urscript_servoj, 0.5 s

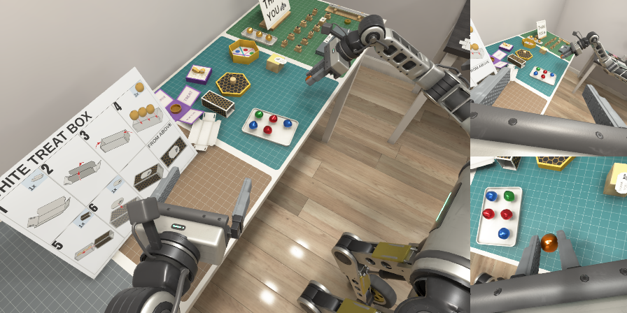R joints 58 51 -33 98 -107 85 -1, 550 -268 111, 49 32 -81, 54 -84 0, 26. L joints 51 73 -10 100 -47 72 -28, 430 281 326, 42 -87 -25, -88 -45 10, 110. Torso joints 332. Base. Camera 247 417 721, 38 -41 -83, -75 -66 -2
servoj([1.0063, 0.8962, -0.5799, 1.7038, -1.8702, 1.4839, -0.0230]) # right
rq_move(196) # right
servoj([0.8979, 1.2666, -0.1823, 1.7380, -0.8248, 1.2585, -0.4934]) # left
rq_move(0) # left
set_torso([0.332])
set_base([0.000, 0.000, 0.0000])

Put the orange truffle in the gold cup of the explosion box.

servoj([1.0085, 0.8912, -0.5833, 1.7013, -1.8747, 1.4835, -0.0217]) # right
rq_move(200) # right
servoj([0.8893, 1.2699, -0.1773, 1.7363, -0.8202, 1.2590, -0.4992]) # left
set_base([0.053, 0.002, 0.0875])
